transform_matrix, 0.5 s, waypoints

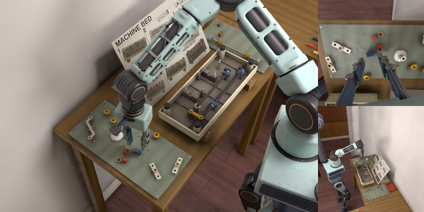R 487 106 65, 0 -1 -100, 100 2 0, 39. Base. Camera 160 663 1093, 25 -56 -79, -92 -40 -1
matrix: -0.021 1.000 0.000 0.487 1.000 0.021 -0.006 0.106 -0.006 0.000 -1.000 0.065; gripper: 0.039
base: 0.000 0.000 0.000

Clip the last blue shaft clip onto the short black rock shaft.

matrix: -0.025 1.000 0.006 0.487 1.000 0.025 -0.002 0.106 -0.002 0.006 -1.000 0.029
